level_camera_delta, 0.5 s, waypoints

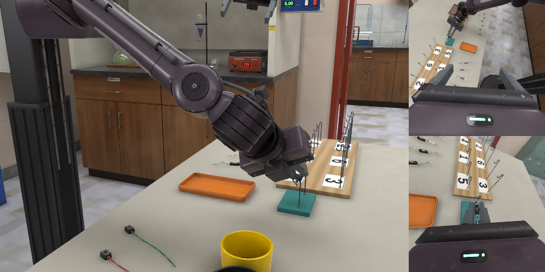R 167 250 627, 56 59 58, 83 -42 -37, 11. L 110 -40 1035, -32 64 -70, -95 -16 28, 110. Camera 319, 0 28 96, 100 1 0

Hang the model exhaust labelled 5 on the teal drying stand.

R501501499500500500515 L500500500500500500500
